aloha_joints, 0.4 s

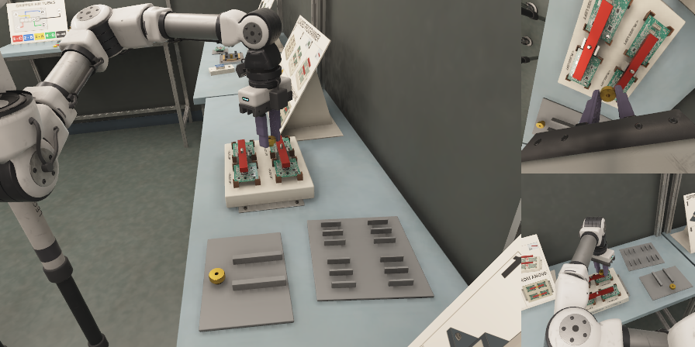R joints -82 113 85 108 67 87 -160, 661 188 122, 1 0 -100, 73 68 1, 26. Torso joints 585. Base. Camera 625 -538 474, 1 86 -52, 99 -6 -8
[-1.425, 1.964, 1.481, 1.887, 1.175, 1.520, -2.795, 0.24, 0.585, 0.000, 0.000, 0.000]

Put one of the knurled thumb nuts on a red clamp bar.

[-1.389, 1.942, 1.551, 1.737, 1.213, 1.520, -2.750, 0.14, 0.585, 0.000, 0.000, 0.000]
